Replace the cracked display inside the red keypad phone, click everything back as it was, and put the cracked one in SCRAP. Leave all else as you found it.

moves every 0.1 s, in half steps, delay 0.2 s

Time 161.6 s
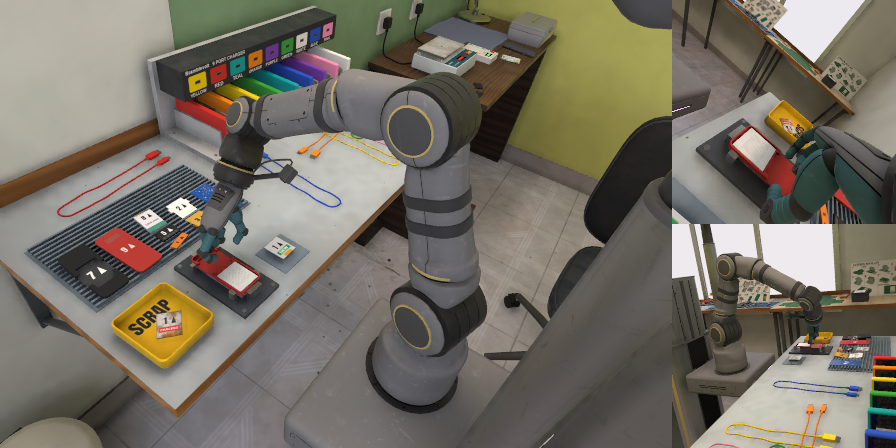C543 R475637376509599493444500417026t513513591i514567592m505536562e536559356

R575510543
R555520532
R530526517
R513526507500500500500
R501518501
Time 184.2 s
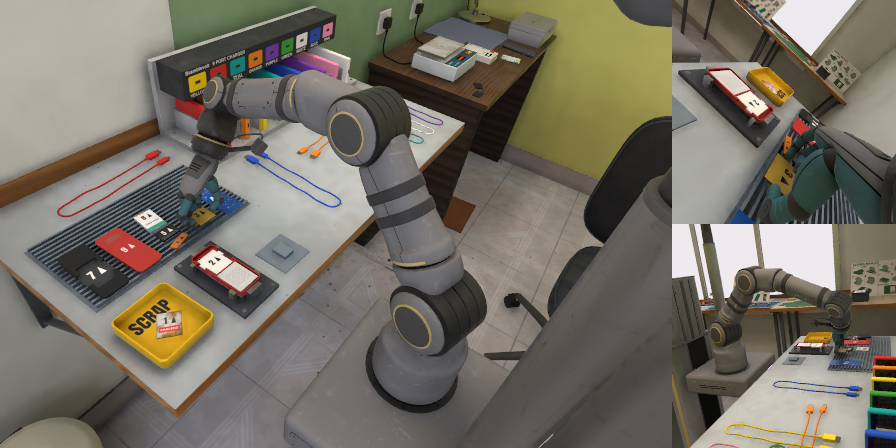C543 R457640396509599495444500417024t514514591i514565592m505536556e522571372

R546498398495502493500
R542500408
R534502425497500494500m500501499
R524504448497500497500
R514508470
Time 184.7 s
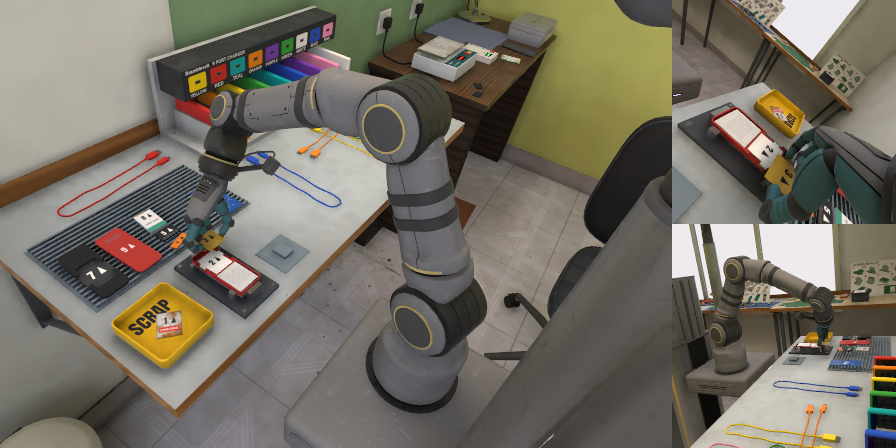C543 R466639376512599493443501418024t514514591i514565592m505537554e531561359

R508508486
R504506496499500499500
R500502500
hold
hold
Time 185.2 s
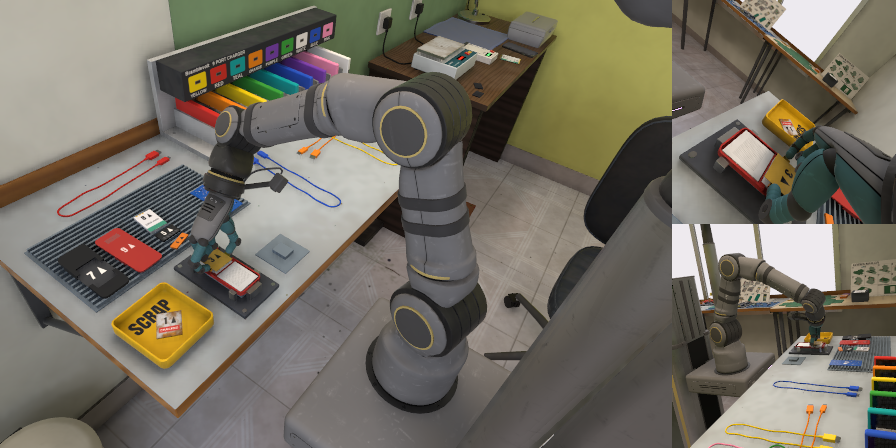C543 R469640371513599492443500418024t514514591i514565592m505537553e532560357

R500502503
R499506504500498503500
R499508504
R500508503
hold
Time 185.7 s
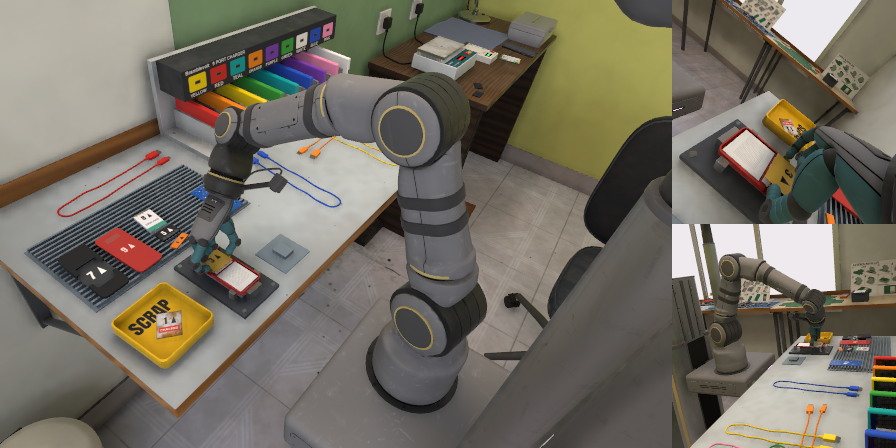C543 R468641371512599491444500417024t514514591i514565592m505537553e532560358

hold
R499502501
hold
hold
Rt499505499i501493499
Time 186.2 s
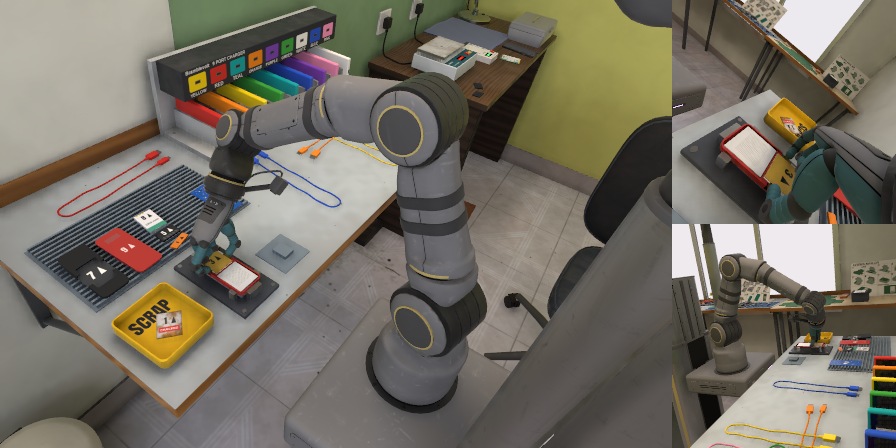C543 R468642371512599491444500417024t514514591i514565591m505537553e531561358

Rt499502500i500498500
Rt500499500i500501500
Rt500499500i500502500
R501500501t500498500i500503500
Rt499497500i499503500
hold
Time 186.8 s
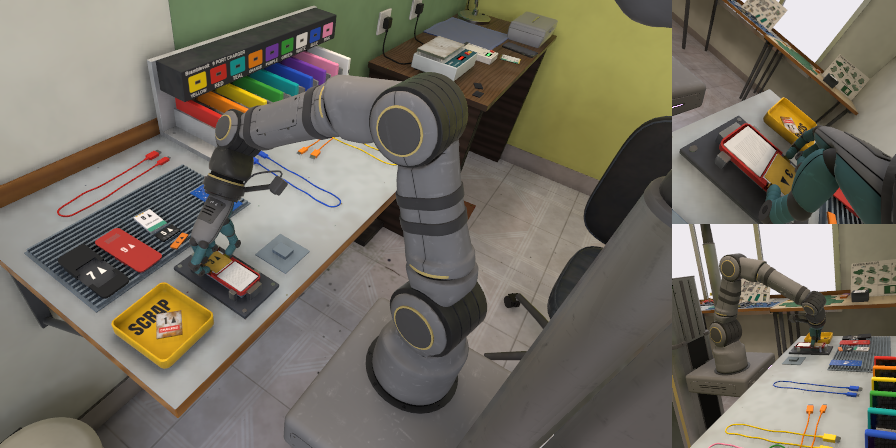C543 R468642371512599492444500417025t514513591i514566591m505537553e531561358

Rm500499504
R499498501501500501500m500499506
R500492500503500503500m500499506
R502488504504502504500m500500505
R509488525505502507500m500500504
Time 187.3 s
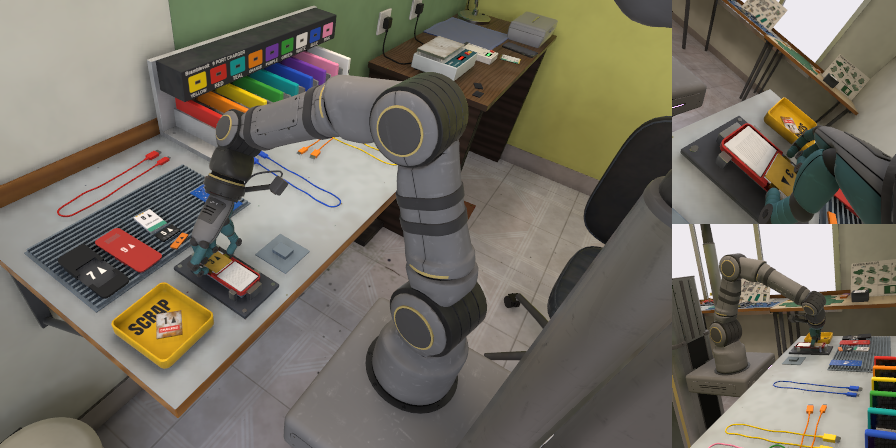C543 R468642371512599492444500417029t513510591i513568591m505536557e532560358

R516494545505502507500
R514502543503500506500
R508508524
R502518507
R500524500
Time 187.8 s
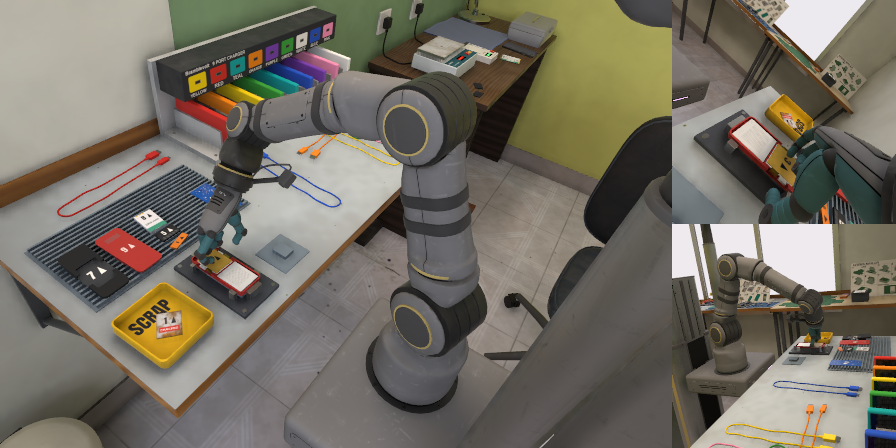C543 R470641377507600495443500418029t513510591i513568591m505536562e533560358

R500530500
R501536501
R501532501i499502503
R503526503i499502506
R503510503i498503508
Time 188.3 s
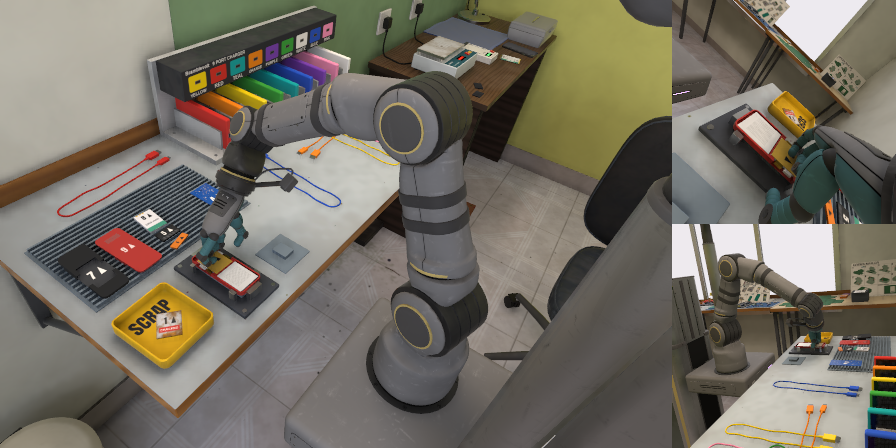C543 R470643377506600494443498418028t513510591i514567586m505536562e532561360

R503494503i498504509
R502482504
R500476503i498505507
R500480500
Ri500501500
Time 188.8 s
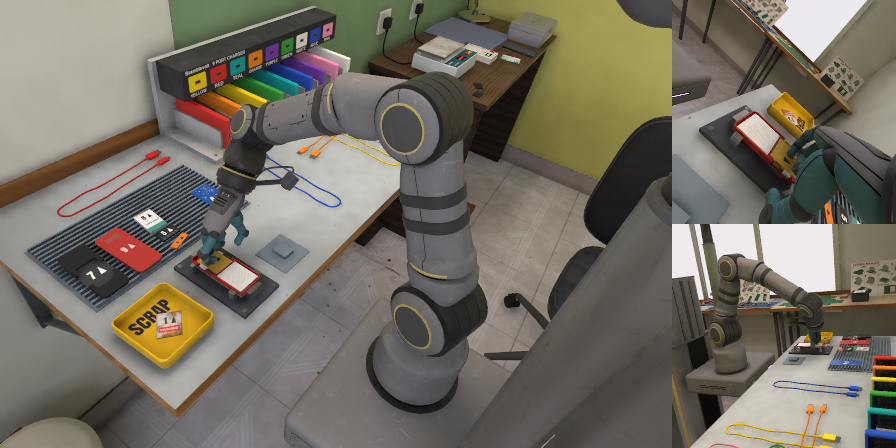C543 R471641378507600494443499418029t513510591i513568593m505536562e533560359

Ri501497497
Ri501497496
hold
R500498503t500499500i500500498
R497492509
R494486519
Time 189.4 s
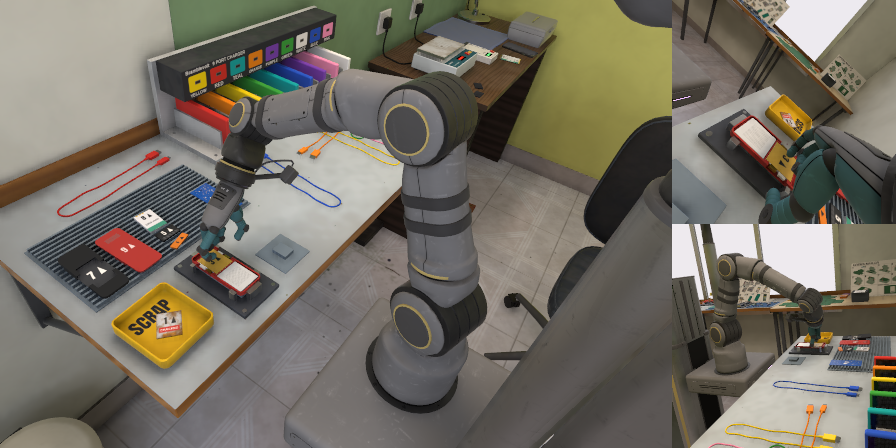C543 R471639377507600495444500417029t513510591i513568592m505536562e534560358

R484488537
R477492557
R466498583
R459500603
R456502615
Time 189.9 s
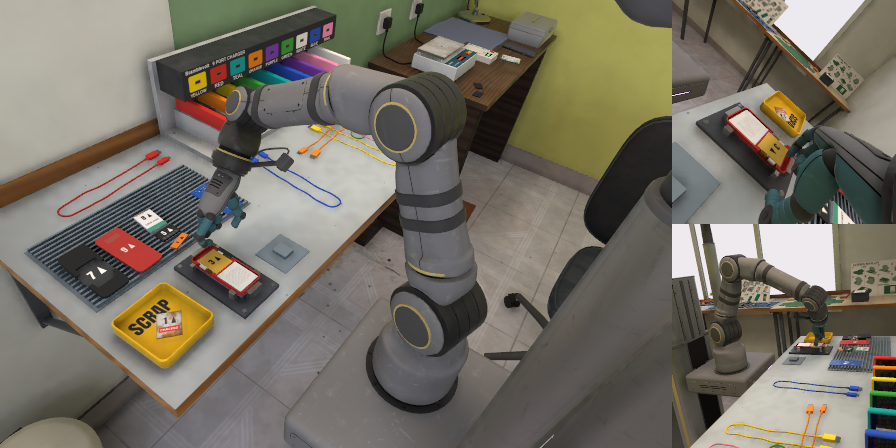C543 R467637386507600495444500417030t513509591i513569591m505536562e530563363

R453502618
R453500618
R455502613501498501500
R464512592
R474524566
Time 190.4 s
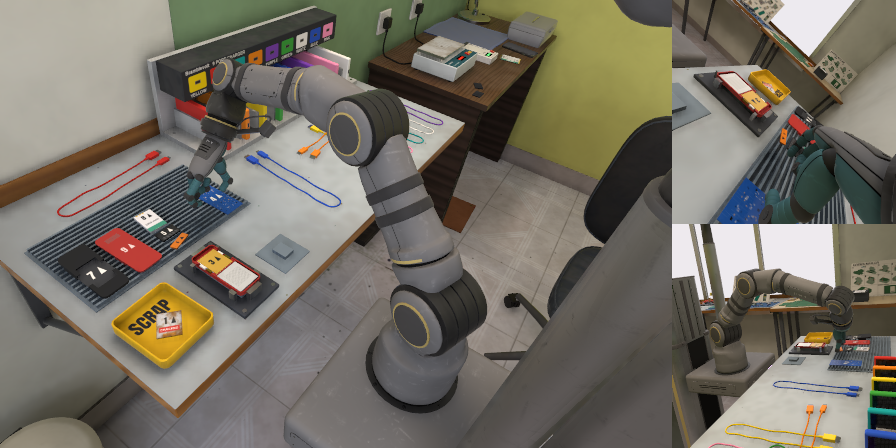C543 R457637411508600495444500417030t513509591i513569591m505536562e518580381

R486530536
R495528517
R499518504
hold
hold
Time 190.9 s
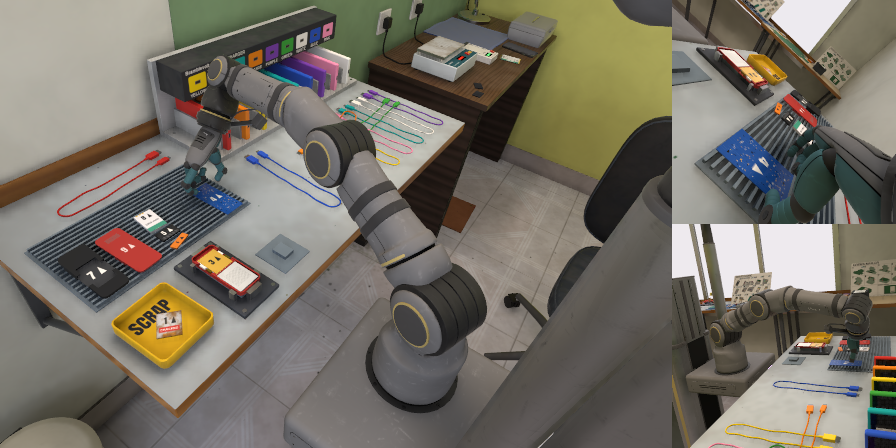C543 R454643420507600495444500417030t513509591i513569591m505536562e513593387

hold
R500506500
R499514499500498500500
R499518499
R500516500
hold
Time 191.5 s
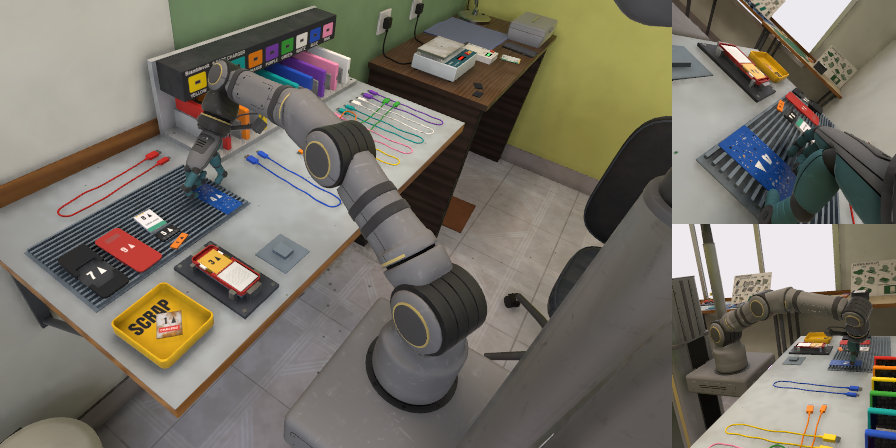C543 R453645420507600495445500416030t513509591i513569591m505536562e513594387

hold
R500500500
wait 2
Rt501505500i501495501
hold
Ri501495500
Rt500504500i500495500
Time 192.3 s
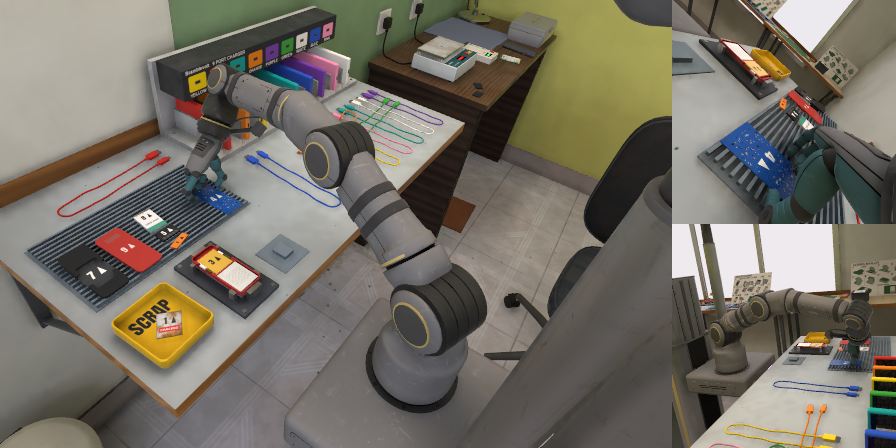C543 R453646420507600495445500416027t513511591i513567592m505536562e513594387

Rt500503500i500495500
Rt500500499i500498500
Rt500503499i501496498m500500499
Rt500506498i501493497m500500497
hold
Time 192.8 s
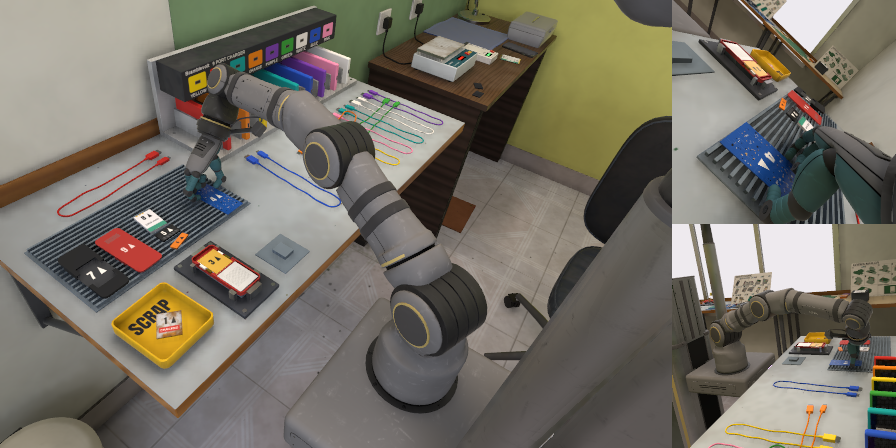C543 R453646420507600495445500416024t513513591i514563592m505536562e513594387

R500496500t500507499i501492498m500500497
R500488500m500500497
R500476500
R503466491499500499500m500500497
R508458477
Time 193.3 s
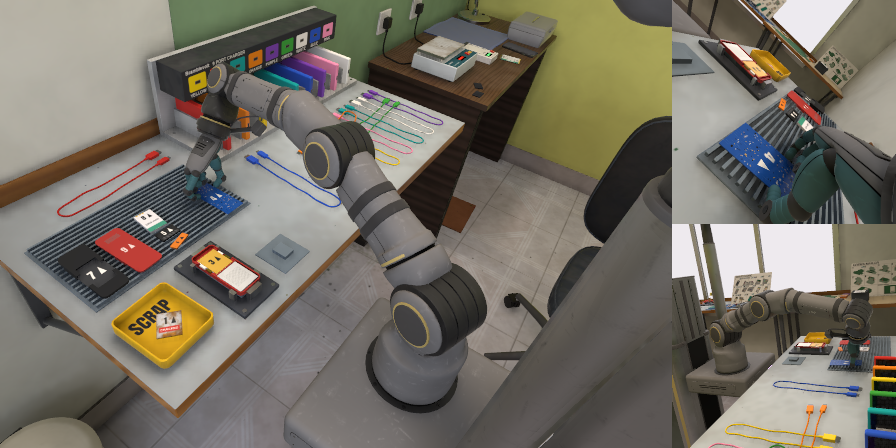C543 R453644420507600495445500416023t513513591i514563592m505536557e513594387

R514462453
R521474424499500499500m500500498
R529488401498502496500
R533496391
R534500390498502496500m500501499
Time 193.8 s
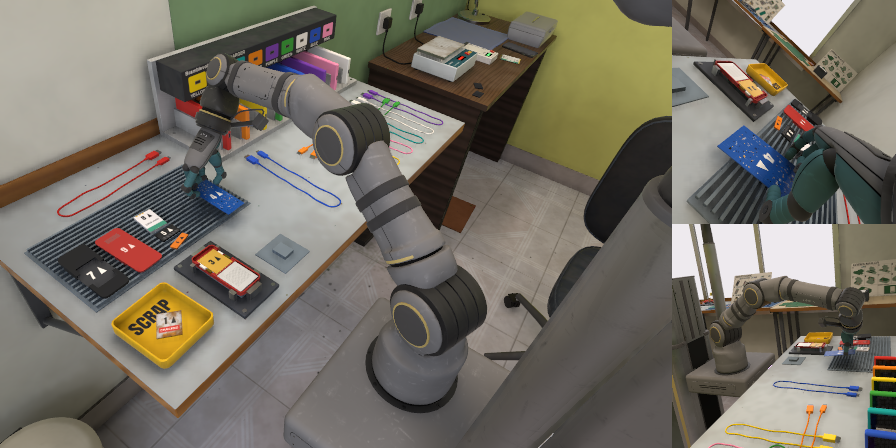C543 R456638409508599494445500417023t513513591i514563592m505536554e518579380

R533500391497500497500
R531500390496500496500
R531500390496500496500
R529500398
R524502418497502497500
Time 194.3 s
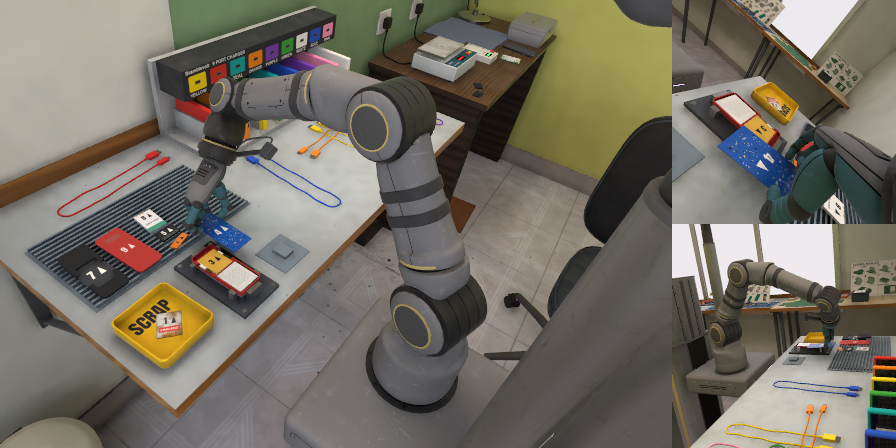C543 R463638384511599493444500417024t513513591i514563592m505537553e527565365

R518504446
R510510468
R505510486
hold
hold
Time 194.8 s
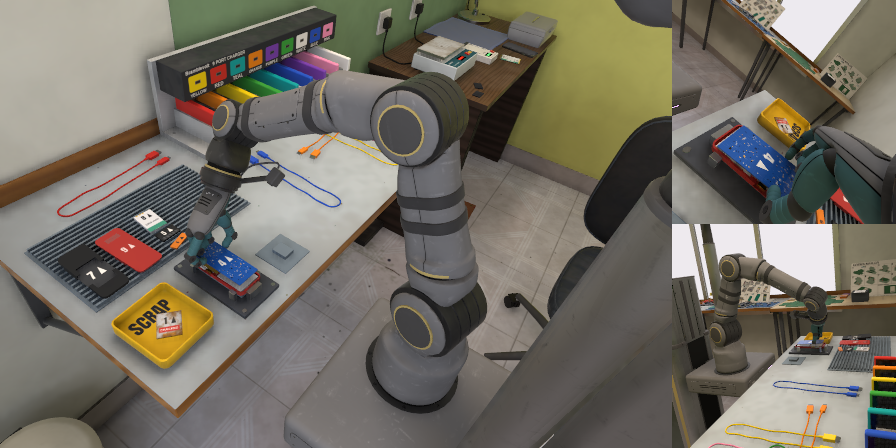C543 R467639372512599492443500418024t513513591i514563592m505537553e532560358

hold
R497504503497500494500
R497506503494500492500
R497510503494500492500
R499508501
hold
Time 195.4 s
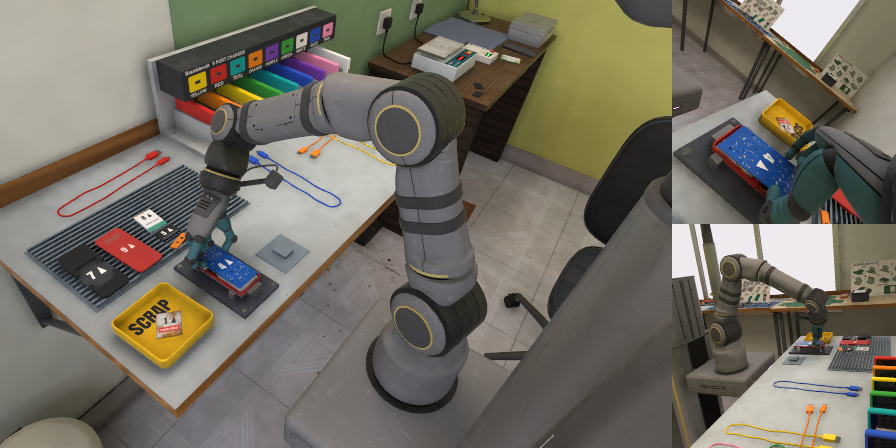C543 R467640372515598490443500418024t513513591i514563592m505537553e530562360

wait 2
Rt500504499i500496499
Rt499500500i500499500
Rt500499500i500501500
Rt499498500i500502500
Rt500497500i500503500
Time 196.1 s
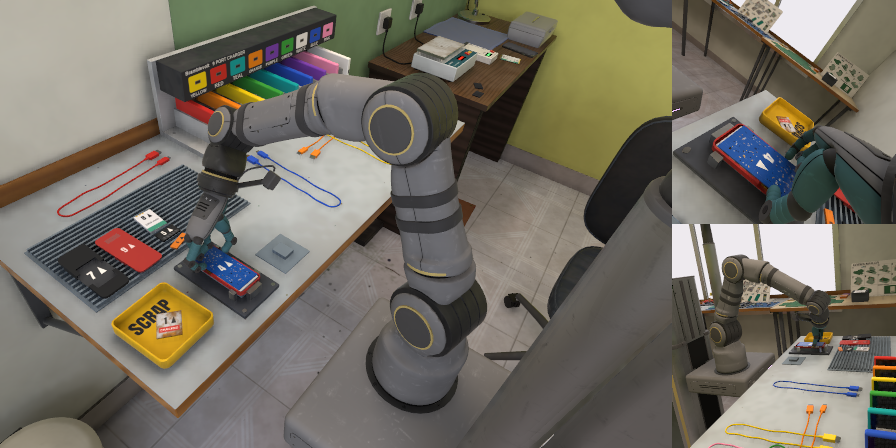C543 R467641372516598489443500418024t513513591i513563592m505537553e529562360

R501500501t499498500i499504500m500499504
Rm500500505
Rm500500505
R500496500503500503500t501500499m500500505
R500492500505500507500m500500504
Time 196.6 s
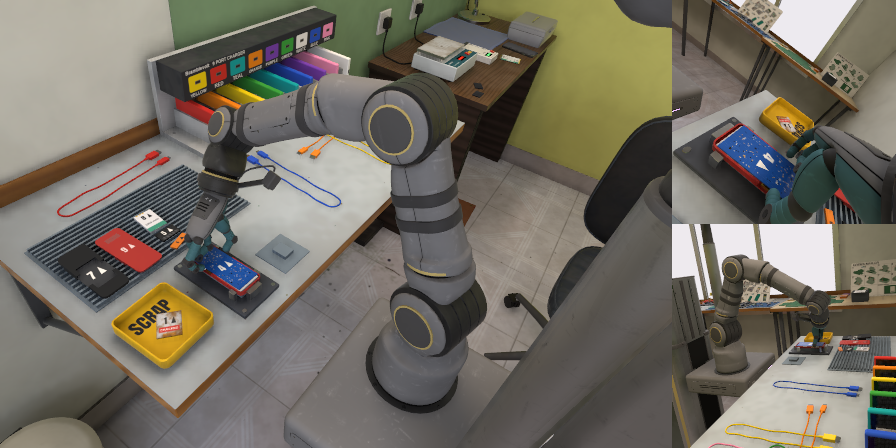C543 R467641372516598489443500418029t512511591i513568592m505537558e530562360

R519488504509500511500
R551492512509500514500
R563498515508500512500m500500501
R547504511505500507500
R520512505
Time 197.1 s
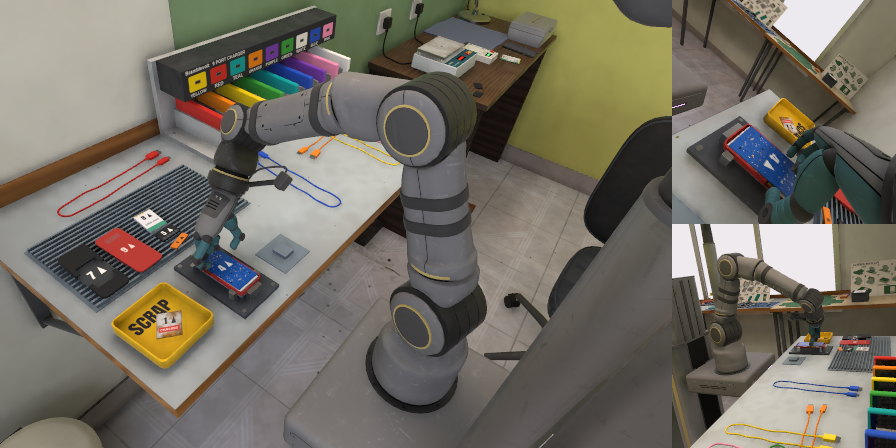C543 R473640373508599494443500418029t513511591i513568592m505537562e536559356

R503522503
R499530501
R499534501
R500536503
hold
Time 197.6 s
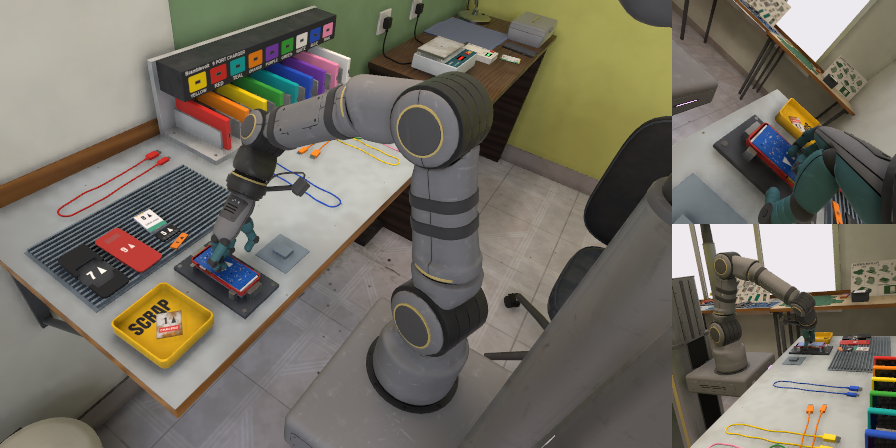C543 R475642374507600494443499418028t513511591i514567588m505537562e536559356

R503518506i499502507
R503502506i499502508
R503488506i498502509
R502478504i498502508
R500476503i499502506
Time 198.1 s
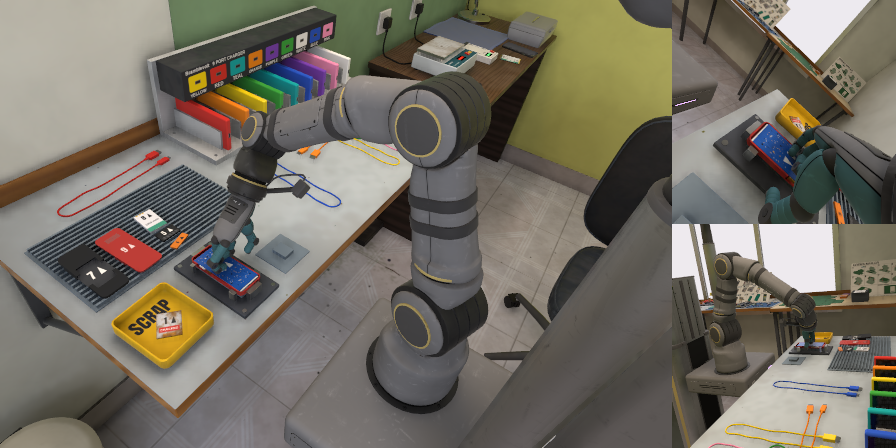C543 R475642374506600494443498418028t513511591i513568590m505537562e536559355

hold
Ri500499498
Ri501498496
hold
hold
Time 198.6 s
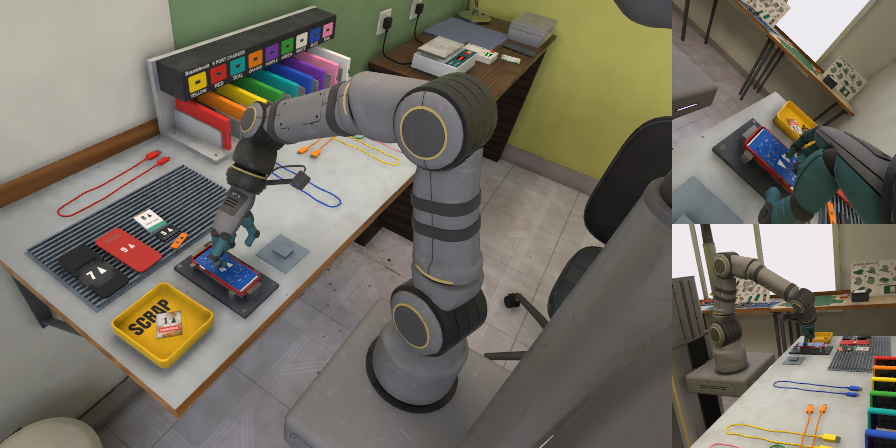C543 R475639374508600495443500418029t513511591i513568593m505537562e537558354

R492494503t500501500i500501499
R481488509i500499499
R460488520
R442494530i500499500
R418498541
R400500549
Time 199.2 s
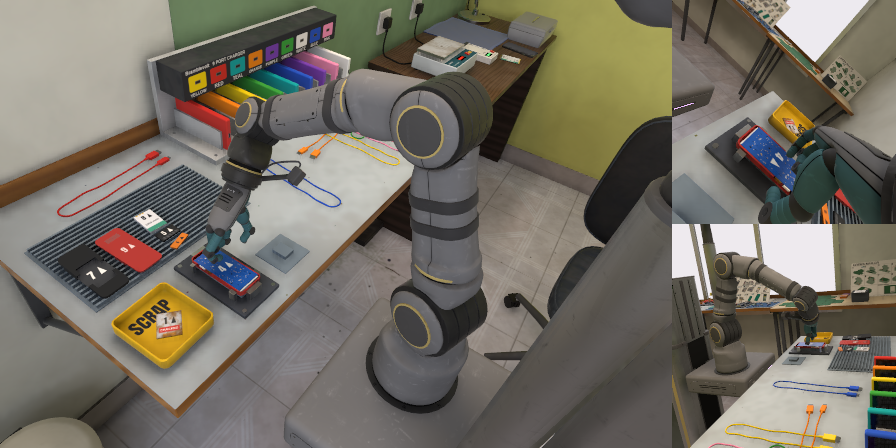C543 R471637376508600495443500418027t513512591i513567591m505537562e534560357

R387500554
R387502554e417568554
R405510546
R429518535
R458526521
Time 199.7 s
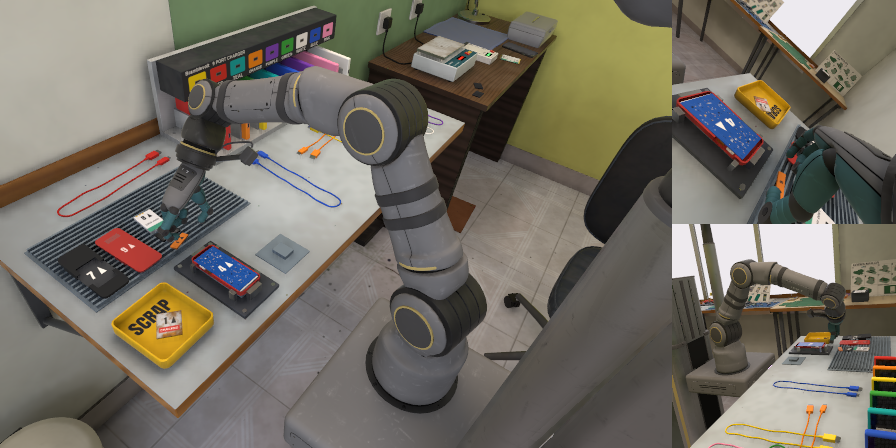C543 R449637387508600495444500417027t513512591i513567591m505537562e518572370

R482526511
R497518503
R501508501
hold
hold
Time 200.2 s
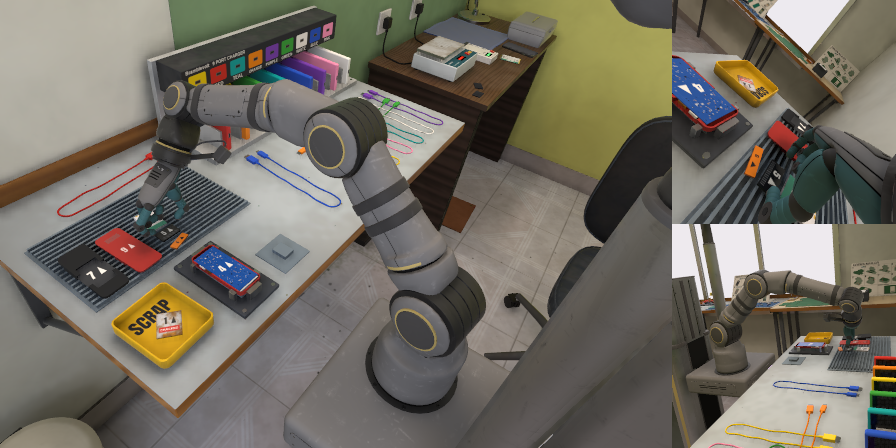C543 R442642390508600495443500418027t513512591i513567591m505537562e513577373

hold
R500508500
R500518500
R500522500
R500516500
hold
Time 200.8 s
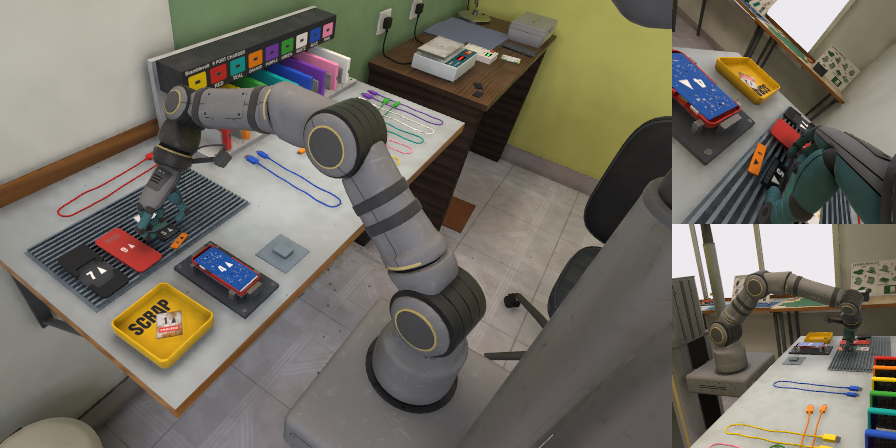C543 R442644390508600495443500418027t513512591i513567591m505537562e513578373

hold
R501500501
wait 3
Rt500503500i500497500
R500500500t500505500i500495500
hold
Ri501495500
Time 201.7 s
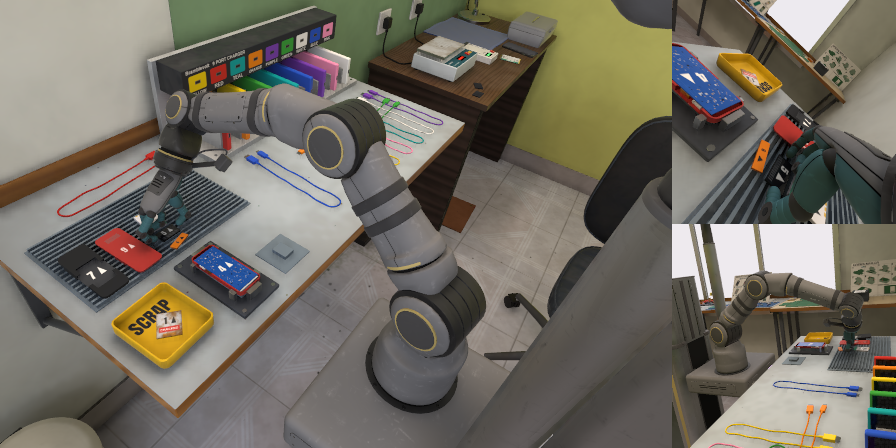C543 R442645390508600495443500418025t513513591i513565591m505537562e513578373

Ri501495500
Rt500497500i500499500
Rt500501499i500498499m500500499
Rt500504499i500496498m500500497
Rt500502500i500497499
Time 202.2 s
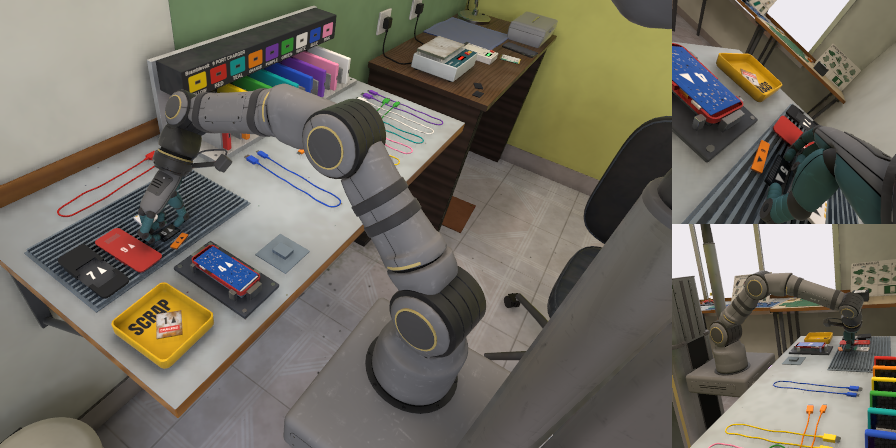C543 R442645390508600495443500418021t513515591i514561592m505537562e513578373

R500496500t501504499i501494499m500500497
R500490500t500505499m500500497
R500480500t500506498i501492498
R504470498t500507498m500500497
R522466485499500499500t500508498i501491497
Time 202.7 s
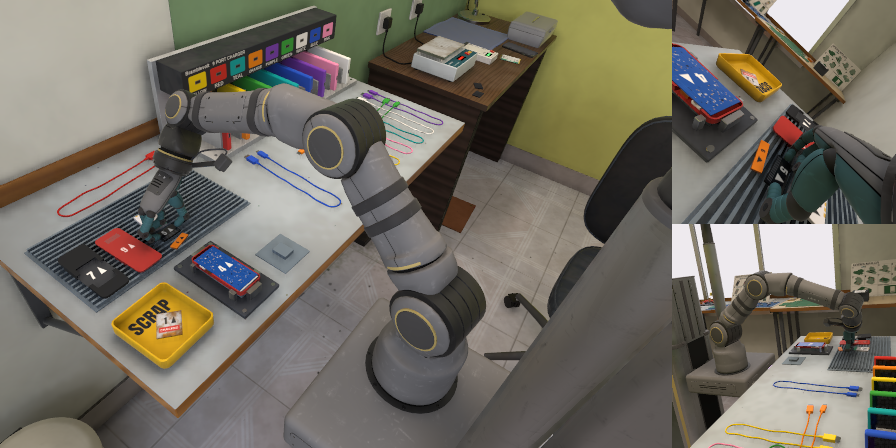C543 R442645390508600495443500418021t514515591i514561592m505537558e513578373

R546468469497500497500
R573478448496500496500m500500498
R590488436496500496500
R587496439497500494500
R572500449m500501498
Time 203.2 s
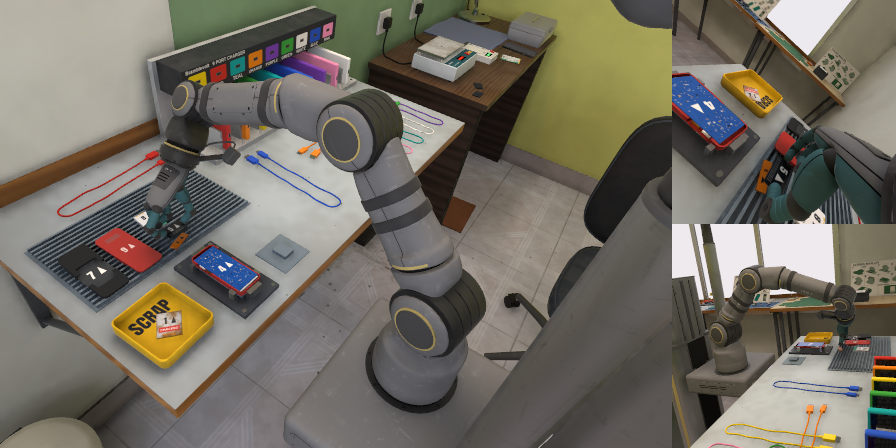C543 R450639384509599494443500418020t514515591i514561592m505537555e522568367

R548502466498500496500
R530502479
R515500490
R506500497
hold
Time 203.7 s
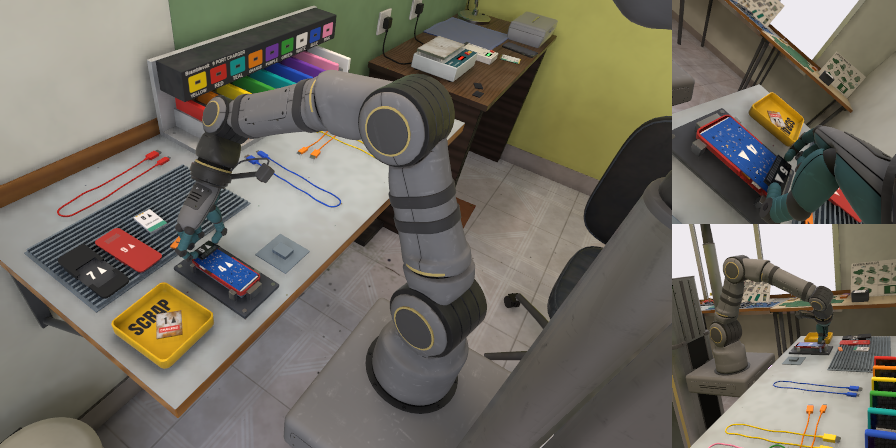C543 R463639375511599493443500418021t514515591i514561592m505538553e529562360

hold
R499502501
R499504501500502503500
R499508501
R500508503
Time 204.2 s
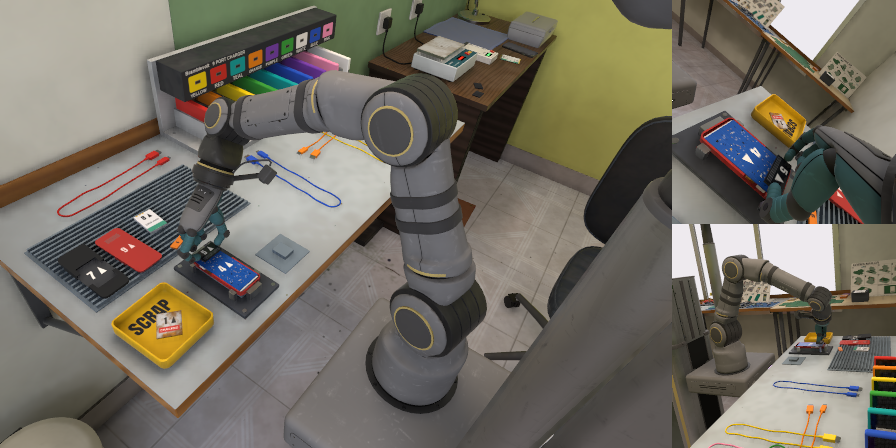C543 R463639374511599492443500418021t514515591i514561592m505538553e529562360

hold
hold
hold
Rt500506498i501493498
Rt500502499i500498499
Rt500499500i500501500
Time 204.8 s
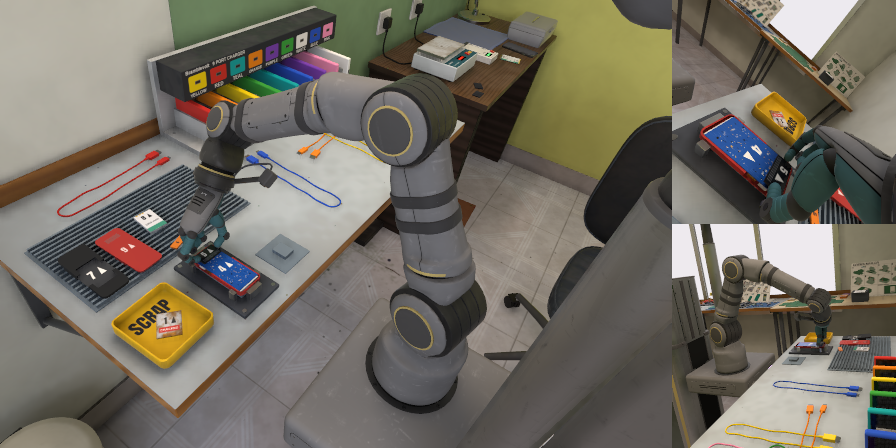C543 R463640374510599493442500418021t514516591i514561592m505538553e529562360

R500500500t500498500
Rt500497500i500502500
Rt500497500i500505500m500499502
Rt500499500i500504500m500499506
Rm500499507
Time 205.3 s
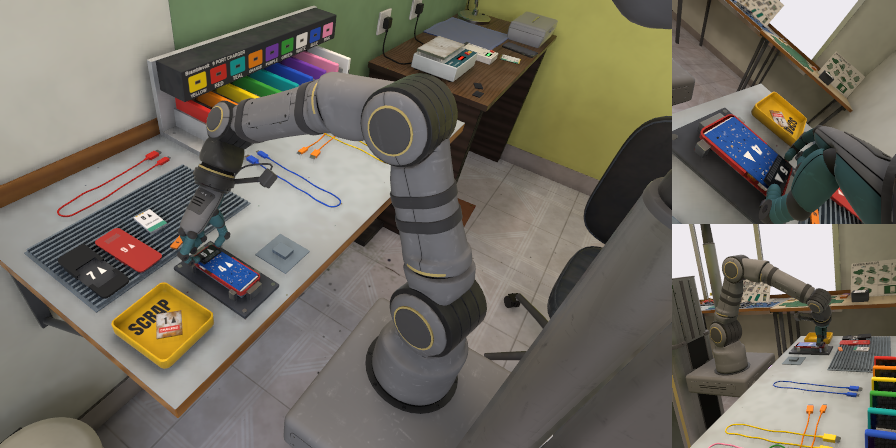C543 R463640374510599493442500418024t513513591i514563592m505538553e529562360

Ri500500499m500499506
R501494501501500501500t500500499m500500504
R504488504503498503500m500500503
R515488519504498504500
R524494533503498506500
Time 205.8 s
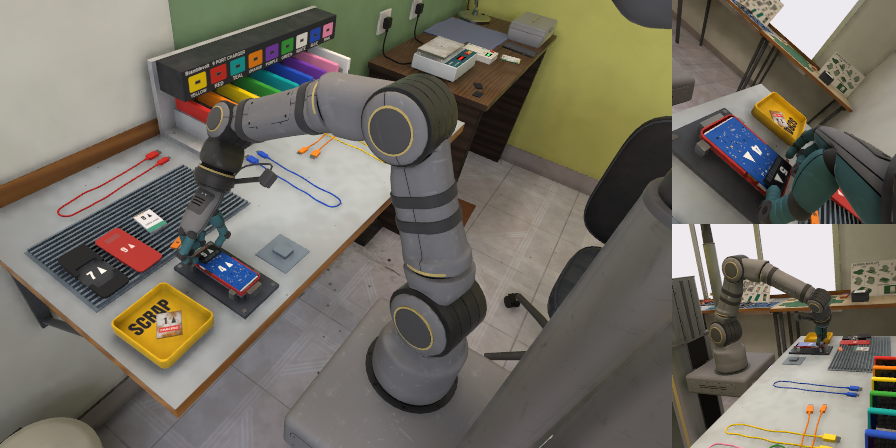C543 R463640375509599493443500418025t514513590i514565591m505536561e530562360

R522502532
R513510518
R503518506
R500526503
R499530501
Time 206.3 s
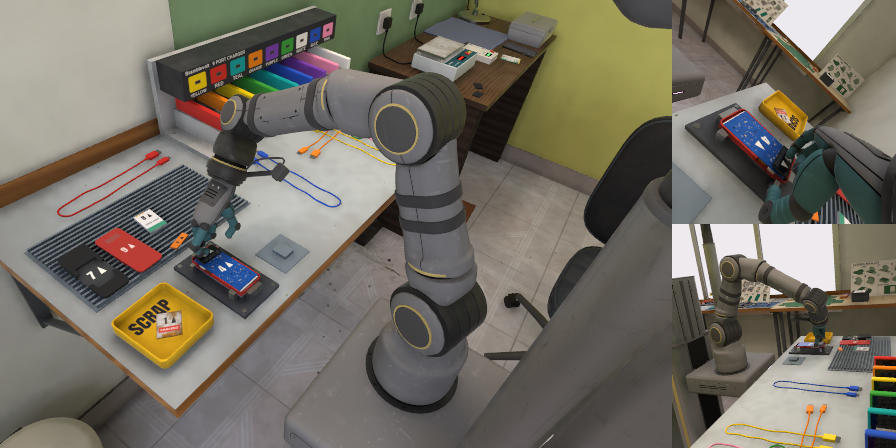C543 R467640379507600495443500418025t514513590i514565591m505536562e531561360

R500534503i499501502
R502532504
R503526506i498502506
R503510506i498503507
R502496504i498503508
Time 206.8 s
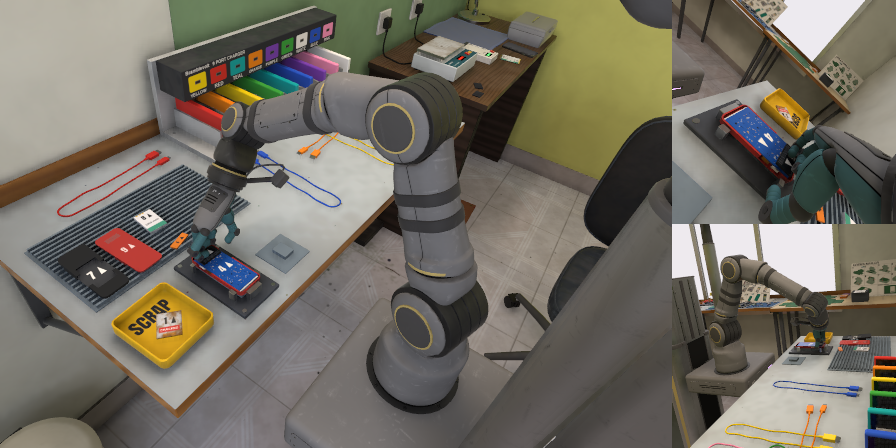C543 R466642379505600493443498418025t514513590i514564586m505536562e530562362

R502482504i498503509
R500474503i498503507
R499478501
Ri500501500
Ri501498497
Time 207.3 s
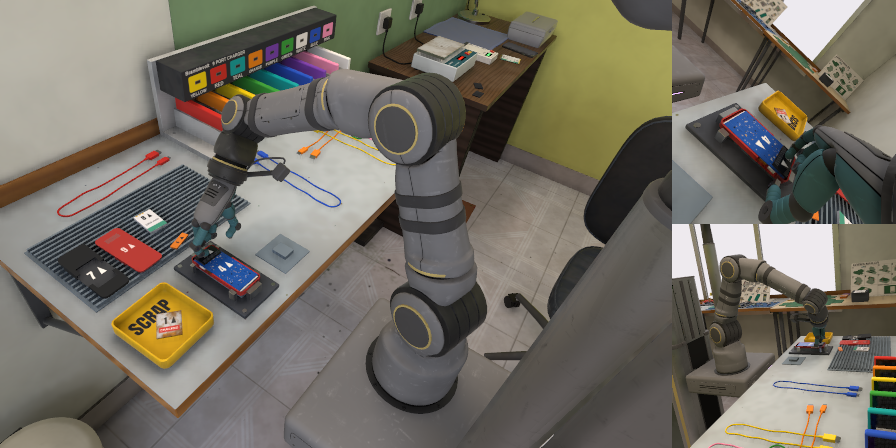C543 R467638379507600494443499418026t514513590i512568595m505536562e532561360

Ri501498496
hold
hold
R493498505500496500500i500501499
R482496508500492500500i500501500
R467496513500486500500
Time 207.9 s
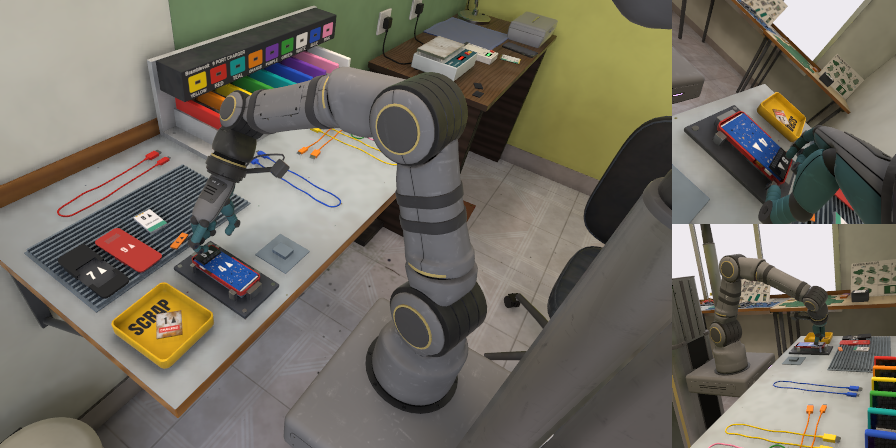C543 R467638379507600495444500417025t514513590i513566591m505536562e531561360

R451498517500480500500
R433500525500474500500
R422502528500468500500
R429512527500470500500
R448522517500476500500t500499500
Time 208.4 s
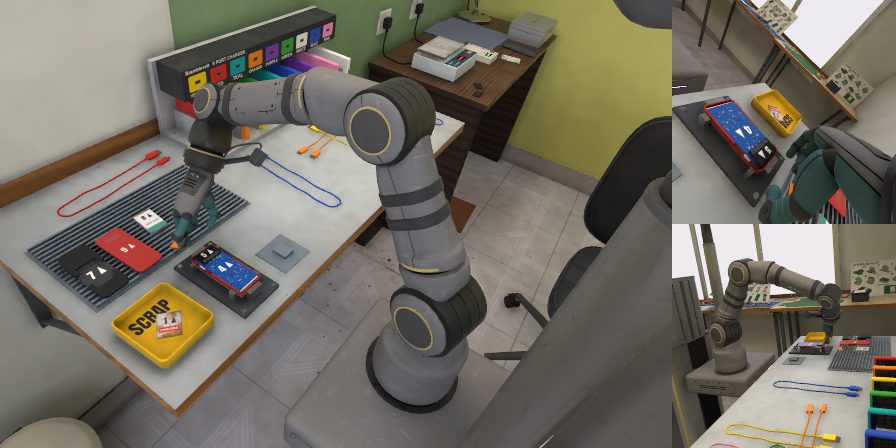C543 R454637384508600496460500408026t514513590i513567592m505536562e521569368

R474526511501484501500
R490522505501488501500
R499514501
hold
hold
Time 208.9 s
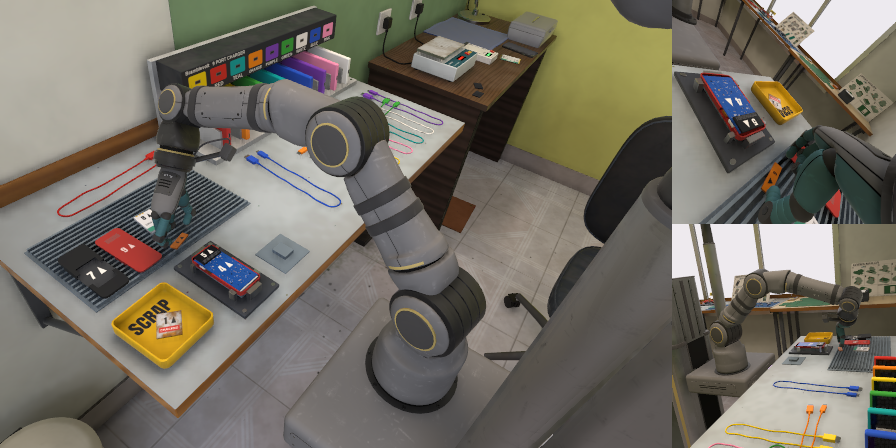C543 R449642386509600497470500405027t514512590i513567592m505536562e514577373

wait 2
R501508501
R501518501500502500500
R501520501
R499516501
R499508501500502500500
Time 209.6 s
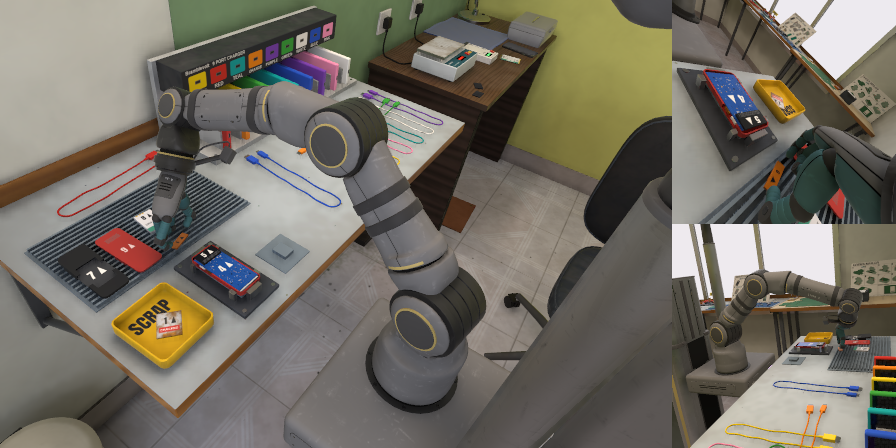C543 R449644386509600497470500405027t514512590i513567592m505536562e513577373

hold
hold
hold
Rt500504500i501495500
hold
Ri500495500
